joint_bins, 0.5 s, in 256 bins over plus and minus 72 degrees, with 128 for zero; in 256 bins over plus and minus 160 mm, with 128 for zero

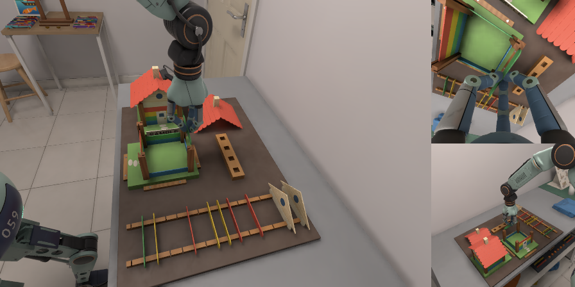R joints -12 29 98 -3 46 14, 487 109 939, -1 -1 -100, 100 1 -1, 0, tips 0 -8 146, 5 4 146, -5 4 146. Torso joints 283. Base. Camera 409 -334 1320, 25 67 -70, 96 -27 8

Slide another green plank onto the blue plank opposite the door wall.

128 129 128 128 126 128 52 128 128 128 128 128 128 128 128 128 128 128 128 128
